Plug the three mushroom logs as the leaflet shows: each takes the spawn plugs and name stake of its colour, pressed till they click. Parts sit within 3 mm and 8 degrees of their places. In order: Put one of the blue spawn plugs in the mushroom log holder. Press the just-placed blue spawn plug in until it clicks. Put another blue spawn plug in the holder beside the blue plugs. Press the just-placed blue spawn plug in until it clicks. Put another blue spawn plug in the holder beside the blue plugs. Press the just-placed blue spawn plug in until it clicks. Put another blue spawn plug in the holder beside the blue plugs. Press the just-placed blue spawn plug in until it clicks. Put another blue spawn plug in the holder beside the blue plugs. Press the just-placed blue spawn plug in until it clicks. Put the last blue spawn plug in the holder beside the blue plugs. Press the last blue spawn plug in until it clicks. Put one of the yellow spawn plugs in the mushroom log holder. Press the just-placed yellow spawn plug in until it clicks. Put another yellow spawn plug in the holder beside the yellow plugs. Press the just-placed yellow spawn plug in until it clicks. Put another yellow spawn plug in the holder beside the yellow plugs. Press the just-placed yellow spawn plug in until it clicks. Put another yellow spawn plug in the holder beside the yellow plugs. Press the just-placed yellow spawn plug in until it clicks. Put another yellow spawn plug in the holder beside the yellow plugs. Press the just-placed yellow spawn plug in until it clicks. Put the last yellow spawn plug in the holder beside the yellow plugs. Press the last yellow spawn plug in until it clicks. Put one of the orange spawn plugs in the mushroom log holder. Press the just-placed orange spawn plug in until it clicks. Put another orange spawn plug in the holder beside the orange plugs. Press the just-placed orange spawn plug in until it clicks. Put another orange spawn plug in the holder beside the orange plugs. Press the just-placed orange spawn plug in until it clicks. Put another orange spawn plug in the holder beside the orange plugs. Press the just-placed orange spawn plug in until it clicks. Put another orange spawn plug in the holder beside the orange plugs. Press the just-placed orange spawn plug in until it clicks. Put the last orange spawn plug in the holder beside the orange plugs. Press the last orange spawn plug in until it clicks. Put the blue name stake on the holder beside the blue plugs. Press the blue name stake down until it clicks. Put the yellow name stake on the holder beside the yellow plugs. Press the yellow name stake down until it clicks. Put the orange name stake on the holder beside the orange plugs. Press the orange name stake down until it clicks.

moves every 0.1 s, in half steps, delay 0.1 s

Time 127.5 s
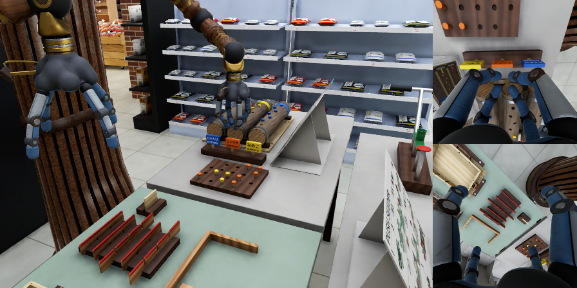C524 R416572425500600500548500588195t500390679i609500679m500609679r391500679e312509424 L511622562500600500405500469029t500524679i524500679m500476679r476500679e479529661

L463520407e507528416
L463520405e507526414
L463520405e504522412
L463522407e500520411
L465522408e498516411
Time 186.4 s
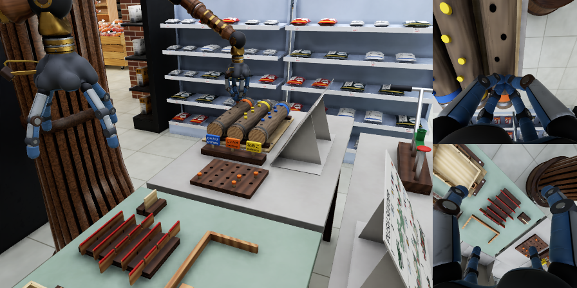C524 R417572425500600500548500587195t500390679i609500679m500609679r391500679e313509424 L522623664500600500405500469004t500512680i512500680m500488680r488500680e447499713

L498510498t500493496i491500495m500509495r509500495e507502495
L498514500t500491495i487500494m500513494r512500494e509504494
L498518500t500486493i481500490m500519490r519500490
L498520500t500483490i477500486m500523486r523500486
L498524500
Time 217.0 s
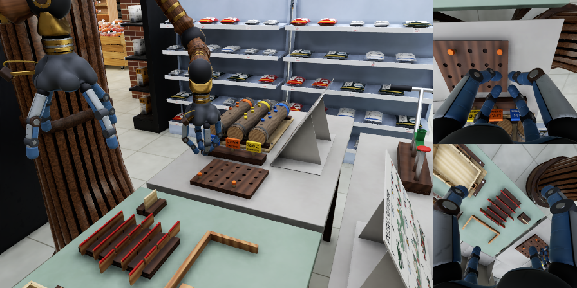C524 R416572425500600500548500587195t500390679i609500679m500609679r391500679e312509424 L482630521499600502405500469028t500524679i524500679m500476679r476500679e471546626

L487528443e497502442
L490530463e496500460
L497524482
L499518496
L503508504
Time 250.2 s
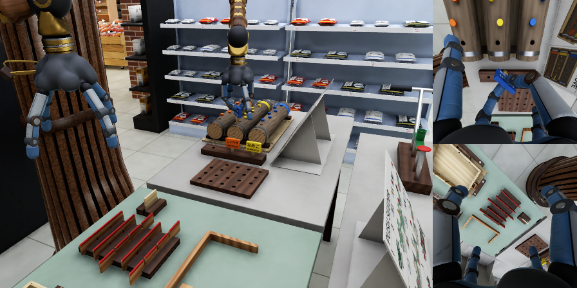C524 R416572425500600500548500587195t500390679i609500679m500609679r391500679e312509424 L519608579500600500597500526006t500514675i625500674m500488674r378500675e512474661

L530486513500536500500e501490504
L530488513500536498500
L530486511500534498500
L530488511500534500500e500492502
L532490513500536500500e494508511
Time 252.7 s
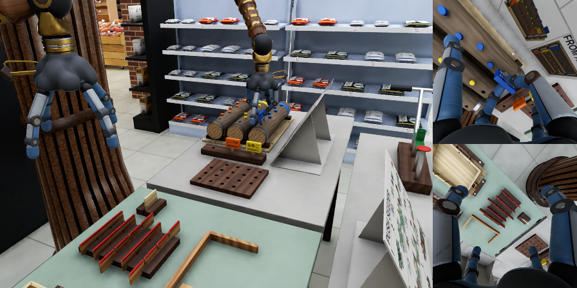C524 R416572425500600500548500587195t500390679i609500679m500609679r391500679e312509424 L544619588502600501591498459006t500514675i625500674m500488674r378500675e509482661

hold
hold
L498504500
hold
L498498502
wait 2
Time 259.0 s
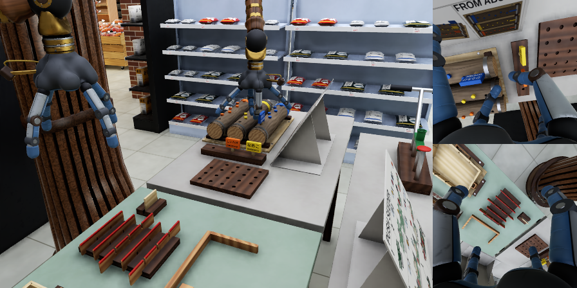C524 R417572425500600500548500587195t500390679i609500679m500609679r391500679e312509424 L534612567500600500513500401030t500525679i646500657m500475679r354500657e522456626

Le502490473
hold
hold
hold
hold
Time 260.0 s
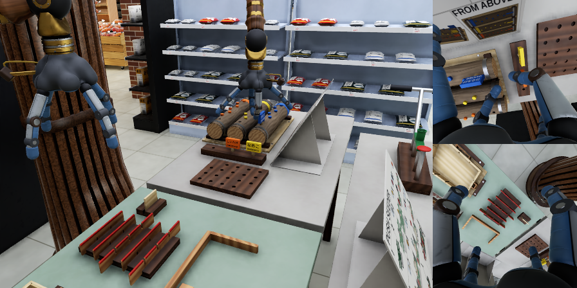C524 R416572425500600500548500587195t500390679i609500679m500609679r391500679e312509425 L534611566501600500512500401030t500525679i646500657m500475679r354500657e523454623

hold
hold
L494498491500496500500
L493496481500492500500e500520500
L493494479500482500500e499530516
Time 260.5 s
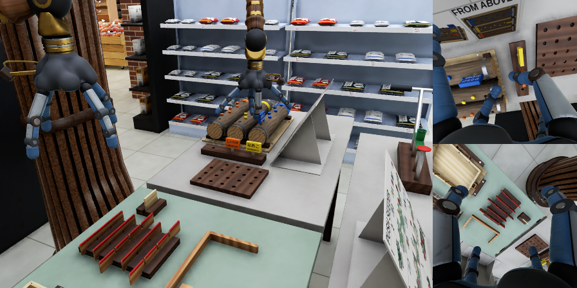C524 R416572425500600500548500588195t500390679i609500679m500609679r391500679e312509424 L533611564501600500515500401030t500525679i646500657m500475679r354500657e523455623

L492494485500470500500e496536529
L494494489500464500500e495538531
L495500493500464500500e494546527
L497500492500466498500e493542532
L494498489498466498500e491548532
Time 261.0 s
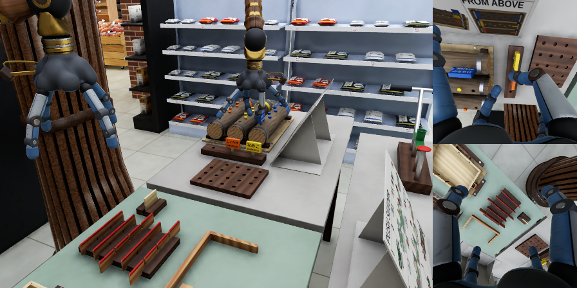C524 R416572425500600500548500587195t500390679i609500679m500609679r391500679e312509425 L532610560500600501542501409030t500525679i646500657m500475679r354500657e522462630

L494498489498464500500e489548532
L494498491500464500500e488548526
L494500491500464500500e487550520
L494500491500464500500e491538507
L496500490500466498500
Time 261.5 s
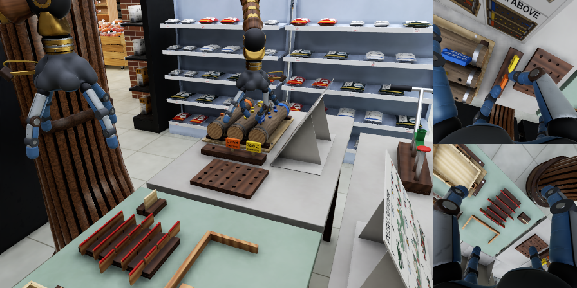C524 R416572425500600500548500587195t500390679i609500679m500609679r391500679e312509424 L531610557500600500573500432030t500525679i646500657m500475679r354500657e518476639

L496502488500466498500
L496502488500464500500
L496502490500464500500
L497504492498464500500
L497506492500466500500
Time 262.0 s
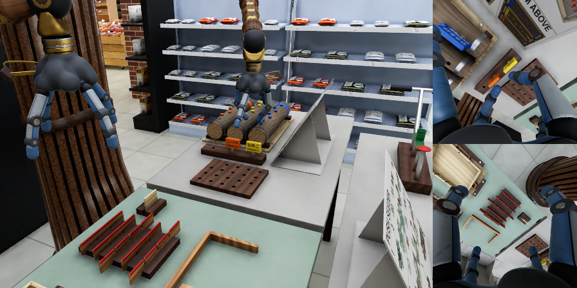C524 R416572425500600500548500588195t500390679i609500679m500609679r391500679e312509424 L530611553500600500592500460030t500525679i646500657m500475679r354500657e517481638

L499508494500466500500
L499508492500464500500e496518490
L499508494500464498500e496516490
L499510496500466498500e495518493
L500510498500466500500e493522495
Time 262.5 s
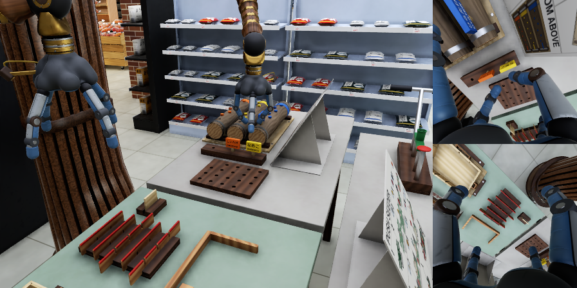C524 R416572425500600500548500588195t500390679i609500679m500609679r391500679e312509424 L530613551500600501599500490030t500525679i646500657m500475679r354500657e516485637

L500510498498464500500e493522497
L500510498498464500500
L500512498500464500500
L502512500500464500500
L502510500500466498500
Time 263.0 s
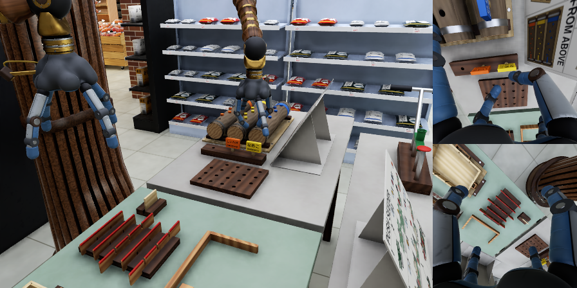C524 R416572425500600500548500587195t500390679i609500679m500609679r391500679e312509425 L531617550500600500597500524030t500525679i646500657m500475679r354500657e514490637

L500510500500466498500
L500510500500464500500
L500512502500464500500
L500512502500466500500e493518495
L500512500500466500500e493516495
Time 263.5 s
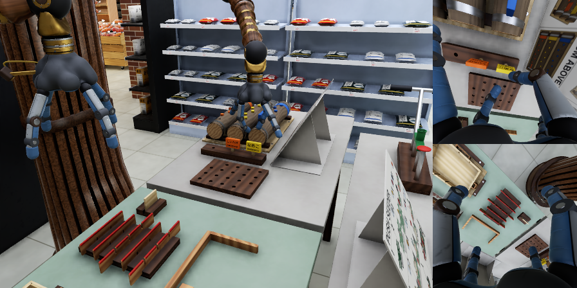C524 R416572425500600500548500587195t500390679i609500679m500609679r391500679e312509425 L531620550500600501583500556030t500525679i646500657m500475679r354500657e511496638

L500514500500468500500e491520493
L502526502500476498500e491524491
L502532502500484498500
L498530502
L500520502
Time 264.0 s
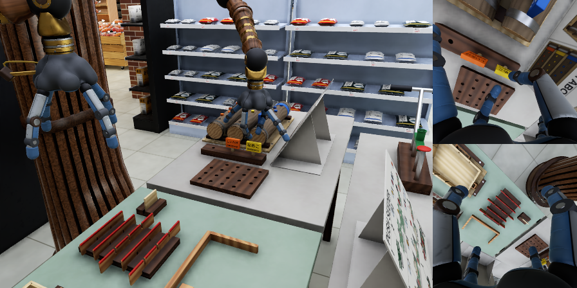C524 R416572425500600500548500587195t500390679i609500679m500609679r391500679e312509424 L532627549500600501568500573030t500525679i646500657m500475679r354500657e509502636

hold
L498502502
hold
hold
hold
hold
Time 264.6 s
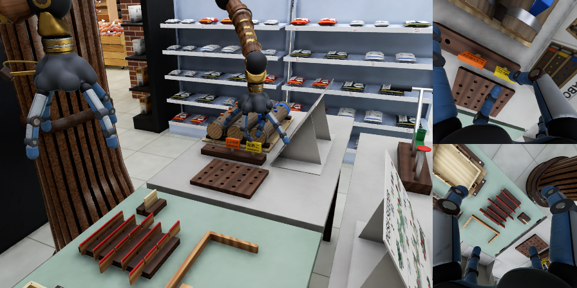C524 R416572425500600500548500587195t500390679i609500679m500609679r391500679e312509424 L532629549500600501568500573030t500525679i646500657m500475679r354500657e508504636

hold
L499498504
hold
L501498504
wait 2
L498514500
L496528501498498500500t500498500m500503500
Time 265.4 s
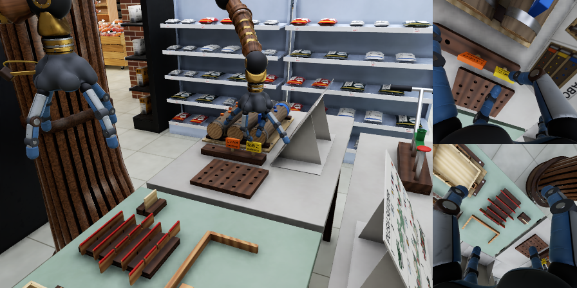C524 R416572425500600500548500587195t500390679i609500679m500609679r391500679e312509424 L532628550500600500568500573030t500525679i646500657m500475679r354500657e508504636

L496532501t500498499i500500501m500504498r500500501
L501526504t500493497i497500503m500511495r503500503
L498520502t500496500i500500501m500503500r500500501
L498512502t500496498i498500502m500506497r502500502
L498504502t500503502i502500499m500496503r499500499
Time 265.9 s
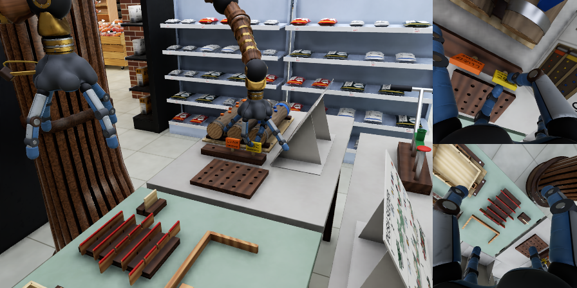C524 R416572425500600500548500587195t500390679i609500679m500609679r391500679e312509424 L532636550500600500568500574017t500519677i644500659m500482676r356500659e506508634

L498500502t500499500i500500499m500502500
Lt500493497i497500503m500509495r504500503
Lt500498501i501500499m500502501r499500499
Lt500499502m500500502
Lt500501500i503500497m500499500r498500499
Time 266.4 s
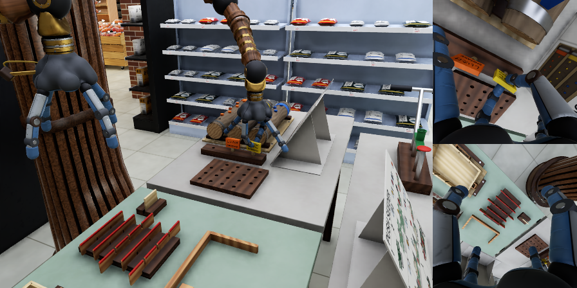C524 R416572425500600500548500587195t500390679i609500679m500609679r391500679e312509424 L532637550500600500568500574012t500517677i643500660m500485676r356500659e506509633

Lt500489494i497500502m500515491r505500505
Lt500482489i492500506m500525484r508500506
Lt500502501i501500499m500496502r499500499
Lt500497498i500500501m499506497r500500499
Lt500489493i495500504m499516490r505500504
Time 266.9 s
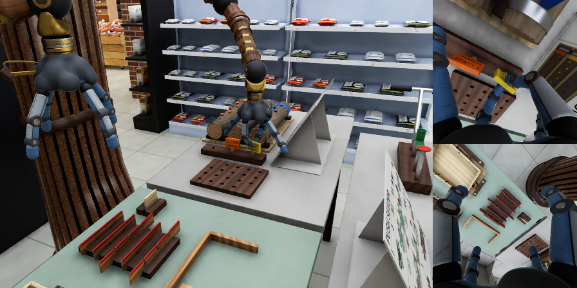C524 R416572425500600500548500587195t500390679i609500679m500609679r391500679e312509424 L532637550500600500568500574007t500514676i640500662m501488675r361500663e506509633

Lt500485490m500522485
Li492500506m500520486r508500506
Lt500485491i492500506r508500505
Li492500505m500520487r508500505
Li492500505r508500505
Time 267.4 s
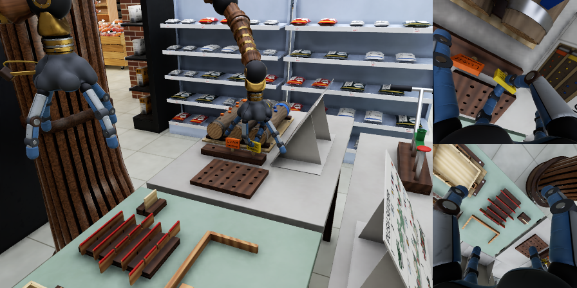C524 R416572425500600500548500587195t500390679i609500679m500609679r391500679e312509424 L532637550500600500568500574006t500514676i633500668m500488675r369500668e506509633

Li492500505r508500505
L498496502i492500505r509500505
L498484502i492500504r508500504
L499468504e511478504
L498450511500504500500r505500502
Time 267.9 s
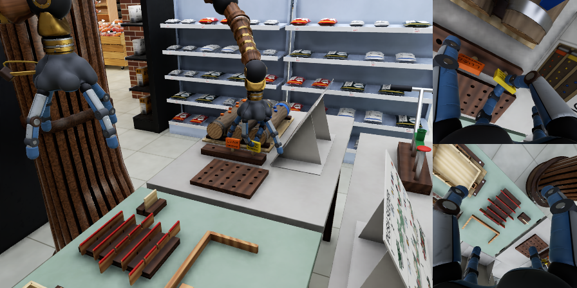C524 R416572425500600500548500588195t500390679i609500679m500609679r391500679e312509424 L532635550500600500568500574006t500514676i620500675m500488675r381500675e507506635

L495440521500508500500i497500501
L493444532500518500500
L488456536500528502500
L488466538500534502500
L490470538500536500500
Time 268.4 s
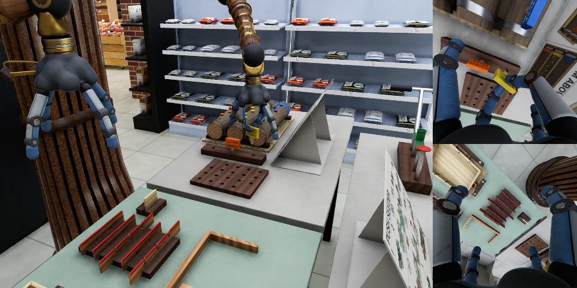C524 R416572425500600500548500587195t500390679i609500679m500609679r391500679e312509425 L530622555500600500577500564006t500514676i617500677m500488675r384500677e509498643

L490472538500536500500e510460525
L488474540502536502500
L488474542502536502500
L488476542500536502500
L490476542500536502500
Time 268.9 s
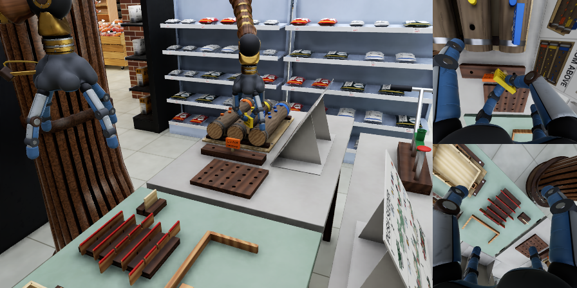C524 R416572425500600500548500587195t500390679i609500679m500609679r391500679e312509424 L527615566501600500594499534006t500514676i616500677m500488675r384500677e511488652

L490476542500536500500
L491478544500536500500
L491480544500536502500
L493482544500536502500
L491482544500536500500
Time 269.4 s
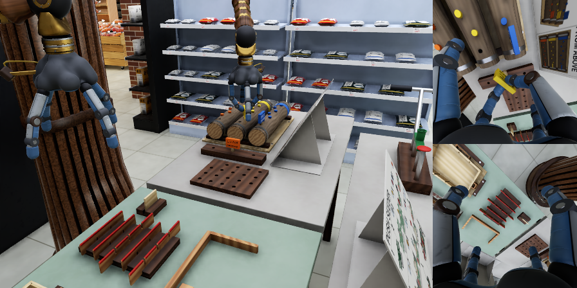C524 R416572425500600500548500587195t500390679i609500679m500609679r391500679e312509424 L524608578500600500600500496006t500514676i616500677m500488675r384500677e511476662

L493484546500536500500e499462520
L491488548500534502500e497466521
L492492552500534502500e482492539
L491500558500532500500e472508551
L490516554500520500500e467526550
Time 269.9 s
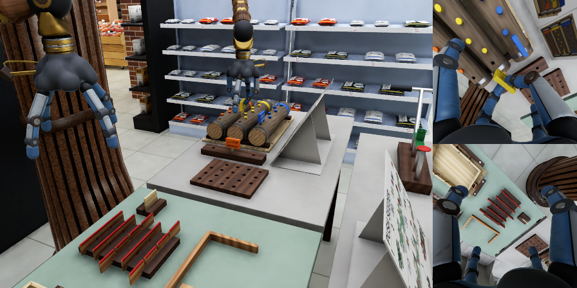C524 R416572425500600500548500587195t500390679i609500679m500609679r391500679e312509424 L523605589500600500594500466006t500514676i616500677m500488675r384500677e508470670

L493528546e466542542
L496528527e477538522
L498520511500500500500
L498510500
L498502498
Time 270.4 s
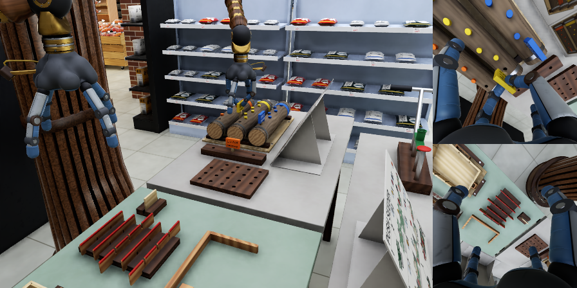C524 R416572425500600500548500587195t500390679i609500679m500609679r391500679e312509424 L521611599499600500590500457006t500514676i616500677m500488675r384500677e501477679

hold
hold
L496510503499502496500
L494522501499502494500
L496524499
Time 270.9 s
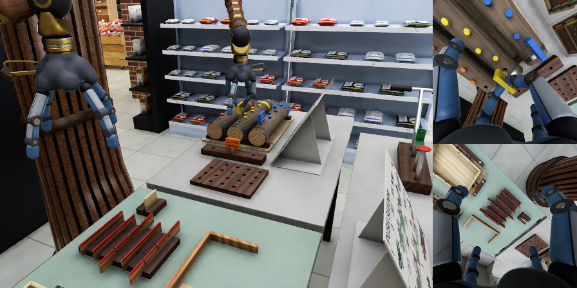C524 R416572425500600500548500588195t500390679i609500679m500609679r391500679e312509424 L521613599501600500590499456006t500514676i616500677m500488675r384500677e501479679

L498520500
L498516502
L498516502
L496514501e494522499
L496512501e488528504
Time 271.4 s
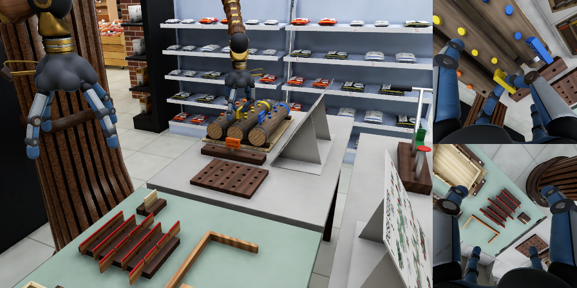C524 R417572425500600500548500588195t500390679i609500679m500609679r391500679e312509424 L521619599502600500590498456006t500514676i616500677m500488675r384500677e500483678

L498506502e490520504
Le498508498
hold
hold
L498500500
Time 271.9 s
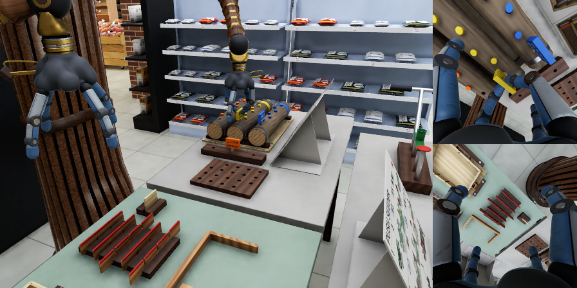C524 R416572425500600500548500587195t500390679i609500679m500609679r391500679e312509424 L521619599502600500590498456006t500514676i616500677m500488675r384500677e498485679

hold
L500500502
hold
L498498500
hold
hold
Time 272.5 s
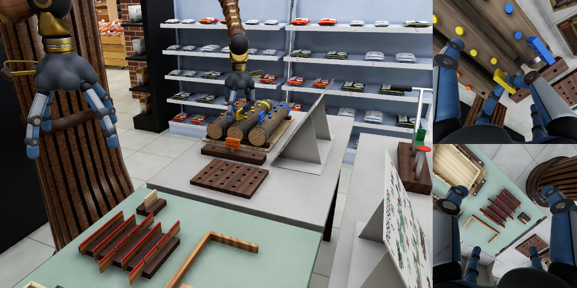C524 R416572425500600500548500587195t500390679i609500679m500609679r391500679e312509424 L521619598502600500590498456006t500514676i616500677m500488675r384500677e499485679

L498500502
Lt500490494m500515490
Lt500497499m500505498
Lt500501500m500499500
Lt500501500m500499500
Lt500502499m500498499
Lt500502499m500498499
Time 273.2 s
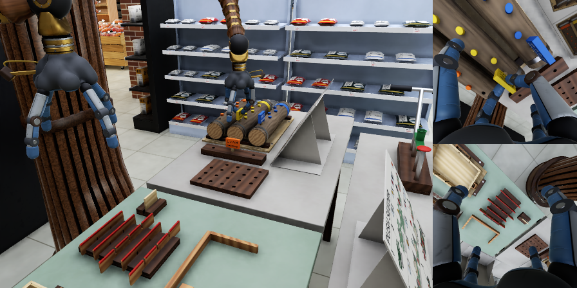C524 R416572425500600500548500587195t500390679i609500679m500609679r391500679e312509424 L521619599502600500590498456009t500516677i616500677m500487676r384500677e499485679

Lm500498500
hold
Lt500503502i513500493m500496502r486500493
Lt500504503i520500489m500494503r483500491
L498496502t500504502i520500488m500494503r483500490
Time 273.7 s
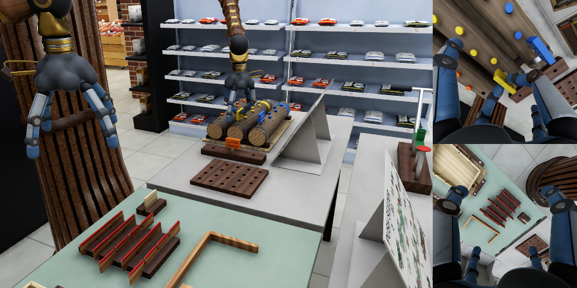C524 R416572425500600500548500587195t500390679i609500679m500609679r391500679e312509424 L521619599502600500590498456018t500520677i627500671m500482676r374500672e499485679

L500486502t500503501i517500488r484500489
L500474502500500502500t500498501i512500490m500501502r485500488
L500468502t500496501m500503501r489500491
L500470500501498504500m500505500
L500482500t500494500m500506500
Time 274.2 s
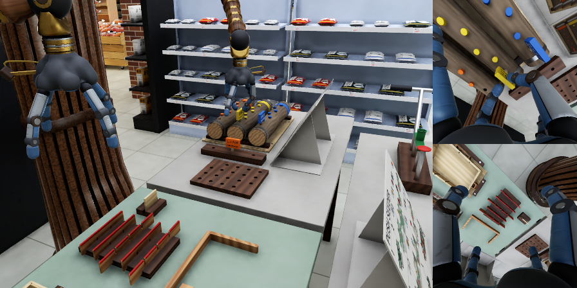C524 R416572425500600500548500587195t500390679i609500679m500609679r391500679e312509424 L521613599500600500590500457017t500518679i645500658m500481679r355500658e499481680

Lt500494500m500506500
Lt500494500m500506500
L498500502t500494499m500506499
L498502502t500494499m500506499
L498504502t500495500m500506500
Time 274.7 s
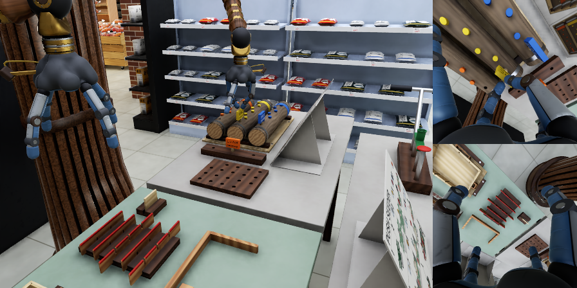C524 R417572425500600500548500587195t500390679i609500679m500609679r391500679e312509424 L521613599500600500590500457002t500510679i646500657m500489679r355500658e500480680

L498506500t500498499m500504498
L498508500t500493496i496500503m500512493r503500503
L498510500t500492496i492500506m500512493r508500506
L498512502i492500506
L498518502t500487493i493500505m500519489r508500506
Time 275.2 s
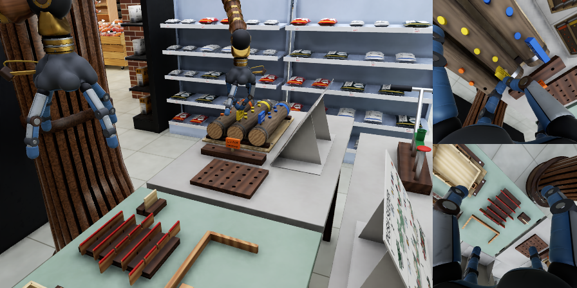C524 R416572425500600500548500587195t500390679i609500679m500609679r391500679e312509424 L521614599500600500590500457000t500507678i641500661m500492679r359500662e499482679

L498522502t500484490i493500505m500525484r508500505
Li493500505r508500505
Li493500505r508500505
Li493500505r506500504
Li492500505r506500504
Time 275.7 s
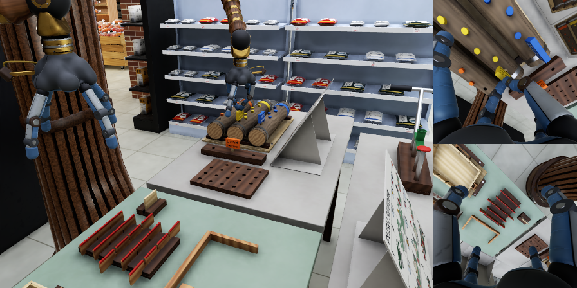C524 R416572425500600500548500588195t500390679i609500679m500609679r391500679e313509424 L521615599500600500590500457000t500506678i630500669m501492679r371500669e500482679

L500518502i492500505r506500504
L500506502i492500504r506500504
L500492498t500485490i494500503m499524484
L496474490500498498500t500494494i504500498m499513490r496500498
L493462481500492498500t500510500i518500489m499495497r484500490
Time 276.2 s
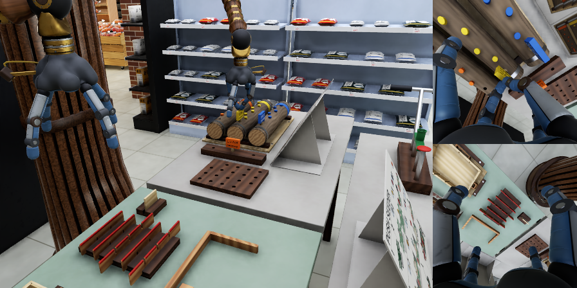C524 R417572425500600500548500587195t500390679i609500679m500609679r391500679e313509424 L521614598500600500590500457000t500506678i620500675m500492679r379500674e500481679

L490468473500480500500t500515500m500483500r477500485
L487482468500470500500t500517502i516500489m500483502r482500487
L487494470500466500500t500511501i511500492r489500491
L491498471500464500500i508500493
L492504473500464500500
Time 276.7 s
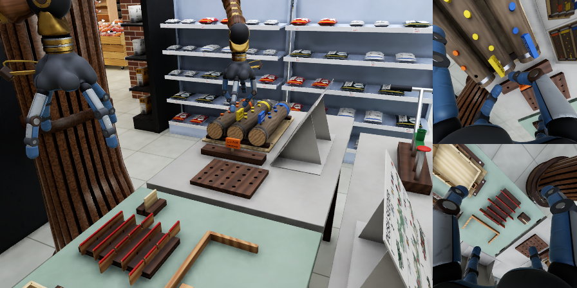C524 R416572425500600500548500587195t500390679i609500679m500609679r391500679e312509424 L519608591500600500598500480028t500524679i644500660m500477679r355500658e500483678

L492506473500464500500m500499500
L492508473500464500500i505500496
L492508473500464500500i505500496
L492510475500464500500
L490512475500466498500
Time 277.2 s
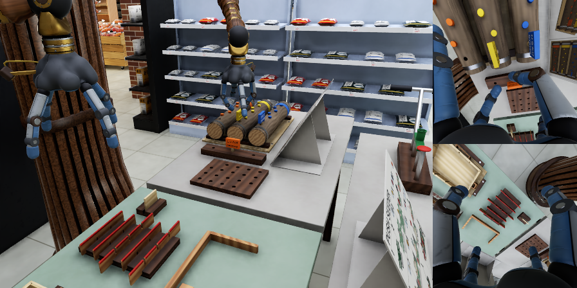C524 R416572425500600500548500587195t500390679i609500679m500609679r391500679e312509424 L518610583499600500599500515029t500525679i645500659m500475679r354500657e498492675

L492512475500466498500
L492512475500464500500
L492512475500464500500
L492512477500464498500
L492514477500466498500
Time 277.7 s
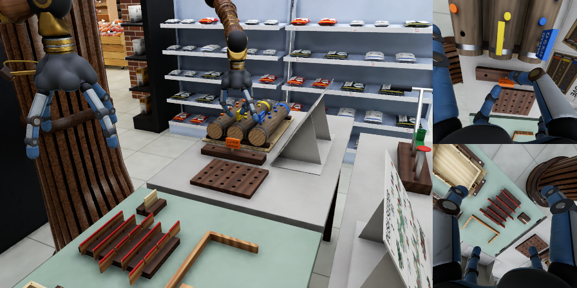C524 R416572425500600500548500587195t500390679i609500679m500609679r391500679e312509424 L516614576500600500588500548030t500525679i646500658m500475679r354500657e496503670

L490514477500466500500
L492514475498464500500
L492514477500464498500
L492516477500464498500
L492516477500466500500
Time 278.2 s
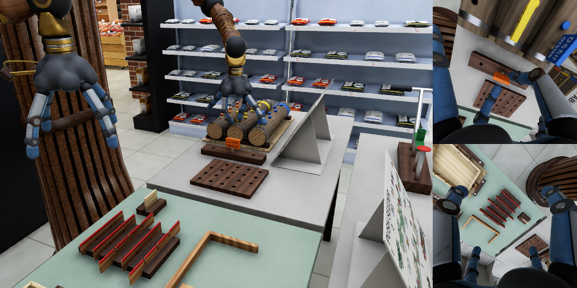C524 R416572425500600500548500587195t500390679i609500679m500609679r391500679e312509424 L514618568500600500564500577030t500525679i646500658m500475679r354500657e491515664

L492520475500466500500
L489524471500470498500
L491530469500482498500
L492534473
L494528487
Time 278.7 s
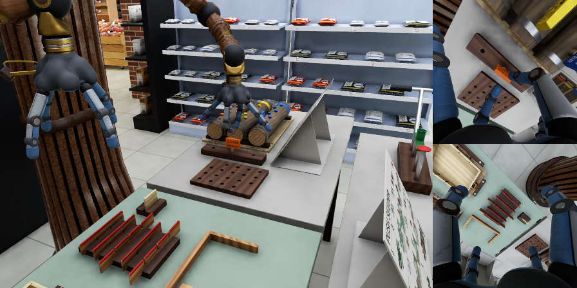C524 R416572425500600500548500587195t500390679i609500679m500609679r391500679e312509424 L512625561500600500546500589030t500525679i646500658m500475679r354500657e488523658

L495518497
L498508502
L499502504498498500500
hold
L500498502500500500500
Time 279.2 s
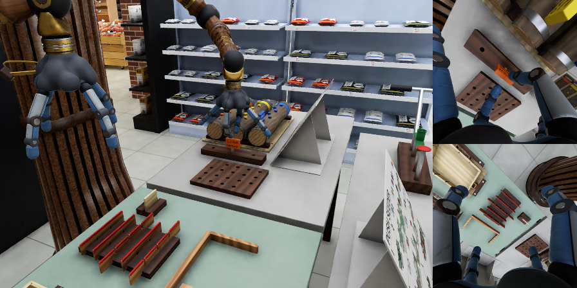C524 R416572425500600500548500588195t500390679i609500679m500609679r391500679e312509424 L512628560500600500546500589030t500525679i646500658m500475679r354500657e487525655

hold
L498502500
L496516501
L494528501t500497500m500503500
L496530503t500498499m500504498r501500501
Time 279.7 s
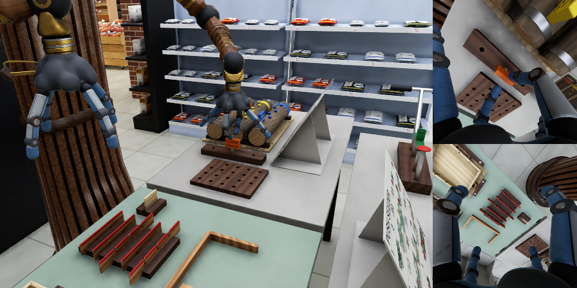C524 R416572425500600500548500587195t500390679i609500679m500609679r391500679e312509424 L512632559500600500546500589029t500524679i646500658m500476679r354500657e486526654

L498528502t500493496i496500503m500512494r506500505
L498520502t500497500i500500499m500503500r500500501
L498512502t500496498i498500502m500507497r502500502
Lt500491496i494500505m500513493r506500505
Lt500502502i501500499m500497502r498500498
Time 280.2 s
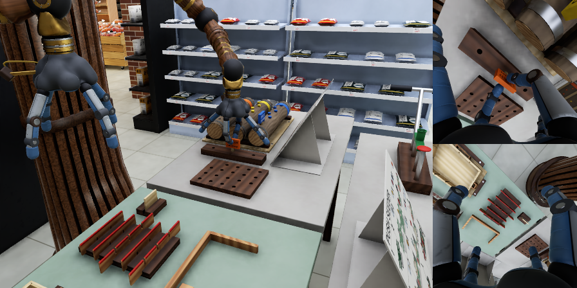C524 R416572425500600500548500587195t500390679i609500679m500609679r391500679e312509424 L511637559500600500546500589010t500517675i644500660m500487674r357500660e485528653

Lt500499500i498500501m500501500r501500501
Lt500493496i496500503m500510494r504500503
Lt500484490i492500506m500523485r508500506
Lt500486492i492500506m500520487r508500506
Li492500506m500518489r508500506
